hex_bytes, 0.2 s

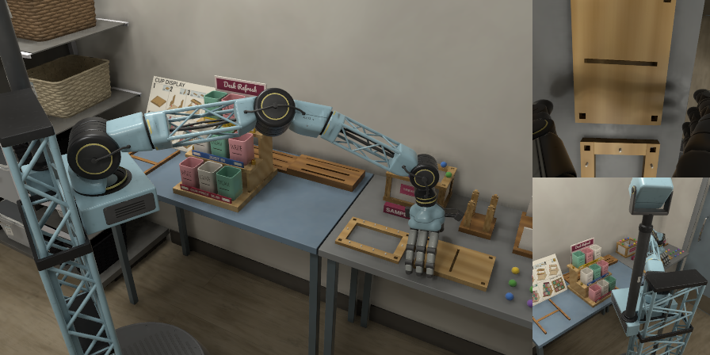R 475 994 1162, 18 98 -11, -52 0 -86, 152, tips 0 -120 156, 30 118 160, 0 118 160, -30 119 160. Base. Camera 1020, -2 52 85, 100 3 0

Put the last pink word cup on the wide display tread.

831800728800800800000800800800800800800800800800800800800800800800
